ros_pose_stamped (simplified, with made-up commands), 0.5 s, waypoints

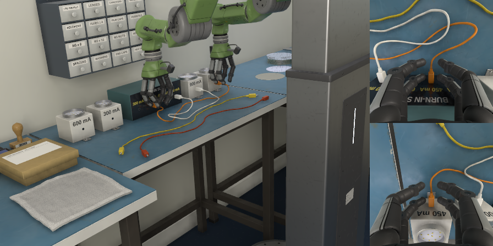R 493 -320 811, -2 0 -100, -3 100 0, 23, tips 19 -20 146, 18 19 147, -18 20 147, -18 -20 147. L 501 30 811, -5 0 -100, 2 100 0, 23, tips 19 20 147, 18 -19 146, -18 -20 147, -18 21 147. Base. Camera -578 1012 1248, 66 -67 -34, -73 -68 -7
right_pose: {position: {x: 0.4930, y: -0.3198, z: 0.8107}, orientation: {x: 0.014, y: -1.000, z: -0.001, w: 0.010}}
right_gripper: {position: 0.0234}
right_thumb: {thumb_x: 0.0186, thumb_y: -0.0199, thumb_z: 0.1464}
right_index: {index_x: 0.0184, index_y: 0.0195, index_z: 0.1466}
right_middle: {middle_x: -0.0184, middle_y: 0.0203, middle_z: 0.1469}
right_ring: {ring_x: -0.0184, ring_y: -0.0203, ring_z: 0.1467}
left_pose: {position: {x: 0.5011, y: 0.0302, z: 0.8111}, orientation: {x: -0.010, y: -1.000, z: 0.000, w: 0.023}}
left_gripper: {position: 0.0228}
left_thumb: {thumb_x: 0.0188, thumb_y: 0.0201, thumb_z: 0.1466}
left_index: {index_x: 0.0184, index_y: -0.0187, index_z: 0.1463}
left_middle: {middle_x: -0.0184, middle_y: -0.0203, middle_z: 0.1466}
left_ring: {ring_x: -0.0184, ring_y: 0.0208, ring_z: 0.1468}
base: {forward: 0.0000, left: 0.0000, turn_left: 0.000}

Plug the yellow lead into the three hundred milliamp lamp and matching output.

right_pose: {position: {x: 0.4598, y: -0.3097, z: 0.8452}, orientation: {x: -0.137, y: -0.991, z: -0.001, w: 0.006}}
right_gripper: {position: 0.0222}
right_thumb: {thumb_x: 0.0187, thumb_y: -0.0190, thumb_z: 0.1461}
right_index: {index_x: 0.0184, index_y: 0.0192, index_z: 0.1465}
right_middle: {middle_x: -0.0184, middle_y: 0.0198, middle_z: 0.1466}
right_ring: {ring_x: -0.0184, ring_y: -0.0192, ring_z: 0.1464}
left_pose: {position: {x: 0.4705, y: 0.0649, z: 0.8601}, orientation: {x: 0.088, y: -0.996, z: 0.001, w: 0.022}}
left_gripper: {position: 0.0225}
left_thumb: {thumb_x: 0.0188, thumb_y: 0.0190, thumb_z: 0.1463}
left_index: {index_x: 0.0184, index_y: -0.0192, index_z: 0.1461}
left_middle: {middle_x: -0.0184, middle_y: -0.0200, middle_z: 0.1470}
left_ring: {ring_x: -0.0184, ring_y: 0.0195, ring_z: 0.1470}
base: {forward: -0.0001, left: 0.0000, turn_left: 0.000}
